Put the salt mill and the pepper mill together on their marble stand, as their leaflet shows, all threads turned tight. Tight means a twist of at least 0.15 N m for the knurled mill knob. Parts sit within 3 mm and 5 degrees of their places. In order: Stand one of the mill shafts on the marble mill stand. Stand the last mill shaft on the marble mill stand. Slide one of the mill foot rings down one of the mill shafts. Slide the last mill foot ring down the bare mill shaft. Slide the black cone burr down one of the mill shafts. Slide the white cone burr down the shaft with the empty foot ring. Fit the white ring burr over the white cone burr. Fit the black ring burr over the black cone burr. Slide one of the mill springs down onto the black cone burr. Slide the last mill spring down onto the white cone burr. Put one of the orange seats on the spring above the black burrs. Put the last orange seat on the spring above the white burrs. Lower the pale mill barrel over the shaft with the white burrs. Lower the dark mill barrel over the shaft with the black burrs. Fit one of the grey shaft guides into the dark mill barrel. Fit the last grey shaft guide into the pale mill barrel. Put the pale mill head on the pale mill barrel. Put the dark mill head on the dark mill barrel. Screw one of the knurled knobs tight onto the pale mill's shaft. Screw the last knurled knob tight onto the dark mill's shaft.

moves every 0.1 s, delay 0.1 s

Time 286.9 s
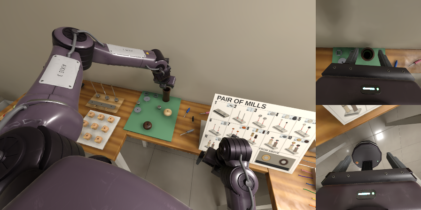C550 R556652288500600500583500445110e549629203 L515639407519583553594500466060e443547338 E533549

L500514498
L499520498e504516502
L500519498
L500514498
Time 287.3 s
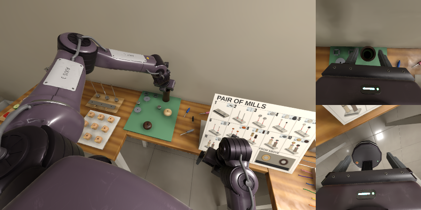C550 R556652288500600500583500445110e549629203 L515647406519583552594500466060e444552338 E533549

L500507499
L500503498
hold
hold
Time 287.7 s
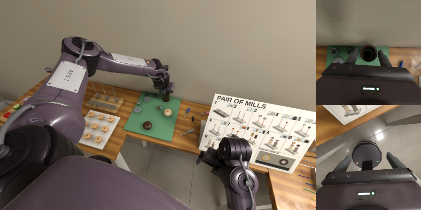C550 R556652288500600500583500445110e549629203 L515649407519583553594500466060e444553339 E533549

L500498499500500500482
hold
hold
L500499498
hold
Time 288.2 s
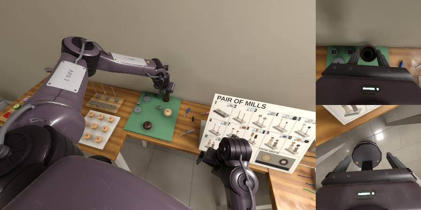C550 R556652288500600500583500445110e549629203 L515649407519583553594500466049e444553339 E533549

hold
L500499498500500500492
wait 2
L500491499
L501482498
L503469497500499500500
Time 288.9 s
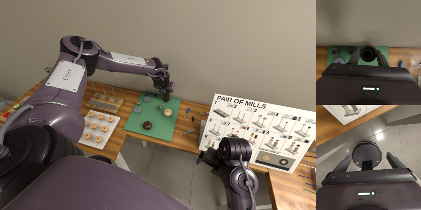C550 R556652288500600500583500445110e549629203 L515646406519583552594500466049e443551338 E533549

L504459494500498500500
L507452490500496500500
L511449487501494500500
L512448486500494500500e510478499
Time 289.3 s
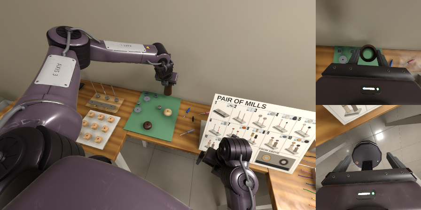C550 R556651288500600500583500445110e550629203 L518626403517583554596500471049e441544337 E533549

L512447486500494501500
L512446486500494501500
L512447486500494500500
L512447486500494500500e518475495
